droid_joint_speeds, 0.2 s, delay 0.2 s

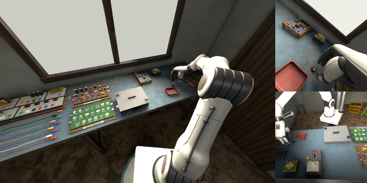R joints 22 27 84 22 56 -82, 727 -142 53, 1 0 -100, 90 43 1, 33, tips 21 39 177, 34 94 178, 9 94 178, -14 57 93, -30 55 84. Torso joints 338. Base. Head 4 45. Camera 23 162 606, 70 5 -71, 8 -100 0

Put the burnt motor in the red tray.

[-0.03, -0.02, 0.17, 0.12, -0.15, -0.05, 0.75, 0.000, 0.000, 0.000, 0.000, 0.000, 0.000, 0.000, 0.000, 0.000, 0.000, 0.000, 0.000, 0.000, 0.000, 0.000, 0.000, 0.000, 0.000, 0.00, 0.00, 0.00]
